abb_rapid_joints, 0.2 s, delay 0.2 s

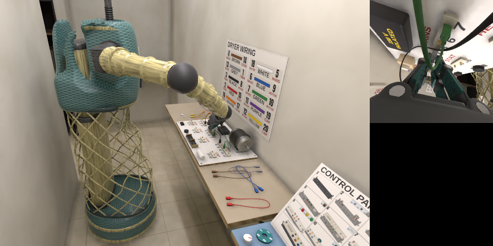R joints 94 45 52 103 144 36 90, 657 -93 916, -17 69 -70, -97 -25 -1, 11. Torso joints 796. Base. Camera 442 -1426 1589, 3 89 -45, 100 -2 3
MoveAbsJ [94.4,45.1,52.5,102.8,144.4,36.4,90.0], vmax, fine, tool0;
g_MoveTo 10.9;
Set_torso [795.6];
Set_base [0.0,0.0,0.0];

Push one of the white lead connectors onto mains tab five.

MoveAbsJ [93.4,44.5,52.3,102.1,144.1,35.8,89.7], vmax, fine, tool0;
g_MoveTo 1.7;
